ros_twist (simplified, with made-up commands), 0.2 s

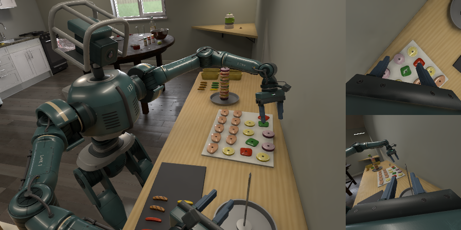R 613 -137 258, 12 99 -6, 99 -12 -1, 36. L 581 426 180, 26 -22 -94, -65 -76 0, 72. Base. Camera 764 -464 704, -56 67 -50, 80 60 -9

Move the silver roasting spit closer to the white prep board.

right_twist: {linear: {x: 0.023, y: -0.005, z: -0.011}, angular: {x: 0.11, y: -0.04, z: -0.15}}
right_gripper: {position: 0.036}
left_twist: {linear: {x: 0.000, y: 0.000, z: 0.000}, angular: {x: 0.00, y: 0.00, z: 0.00}}
left_gripper: {position: 0.072}
cmd_vel: {linear: {x: 0.000, y: 0.000}, angular: {z: 0.00}}
